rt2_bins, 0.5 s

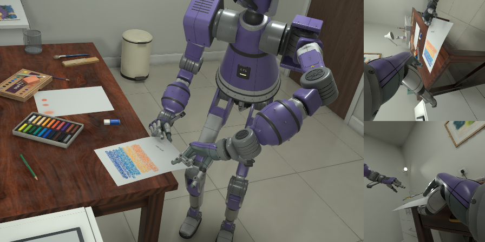R 327 -192 -3, 77 61 -19, 55 -48 69, 19, tips 15 23 124, 15 70 125, 6 44 74, -10 40 66. L 617 -20 114, 56 -43 -71, 62 79 0, 72, tips 15 12 123, 16 -106 124, 6 -44 74, -10 -40 66. Camera 1600 241 941, -81 -24 -53, -36 92 13

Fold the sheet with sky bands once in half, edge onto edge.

0 128 128 128 128 128 128 229 128 131 128 128 123 128 128 128 128 128 128 128 128 128 128 128 128 128 64 128 128 128 128 128 128 128 128 128 128 128 128
